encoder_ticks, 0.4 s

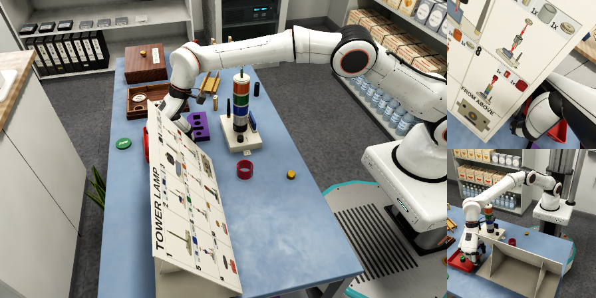R joints 23 54 49 2 69 -53, 797 -212 31, -21 11 -97, 97 12 -20, 37, tips 21 26 176, 21 107 178, 9 62 105, -14 57 93, -30 55 85. Torso joints 355. Base. Camera 806 457 710, -16 -68 -71, -97 25 -2
2306,2661,2606,2070,2836,1441,37,21,26,176,21,107,178,9,62,105,-14,57,93,-30,55,85,355,0,0,2048

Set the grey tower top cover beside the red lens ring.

2306,2660,2606,2070,2836,1441,30,21,31,176,21,103,178,9,62,105,-14,57,94,-30,55,84,355,0,0,2048
